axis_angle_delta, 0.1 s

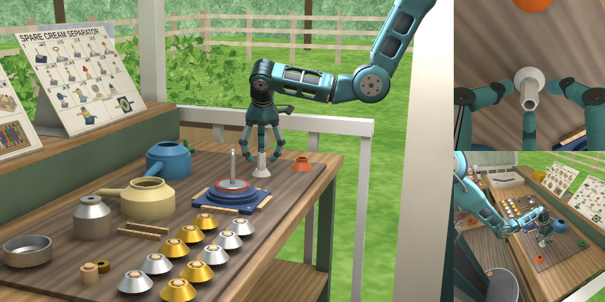R 448 173 67, 0 0 -100, -71 71 0, 48, tips 0 -31 153, 29 17 152, -29 16 152. Base. Camera -604 1316 491, 70 -67 -26, -69 -72 0

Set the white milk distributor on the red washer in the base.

position: 0.0 0.0 -0.6; rotation: 0.59 0.07 0.80 0.2; gripper: 4.2; thumb: 0.0 0.3 0.0; index: -0.4 -0.2 0.0; middle: 0.4 -0.2 0.0
base: 0.0 0.0 0.0
